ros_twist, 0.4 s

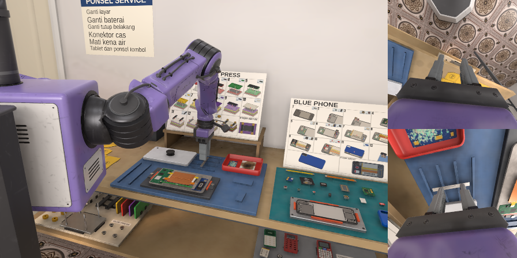R 560 -424 52, 0 1 -100, -95 30 0, 37. L 328 72 141, 0 0 -100, 0 100 0, 40. Camera -515 -399 527, 95 2 -32, 2 -100 1

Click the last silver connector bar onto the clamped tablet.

right_twist: {linear: {x: 0.001, y: 0.001, z: -0.022}, angular: {x: 0.01, y: 0.02, z: 0.00}}
right_gripper: {position: 0.037}
left_twist: {linear: {x: 0.000, y: 0.000, z: 0.000}, angular: {x: 0.00, y: 0.00, z: 0.00}}
left_gripper: {position: 0.040}
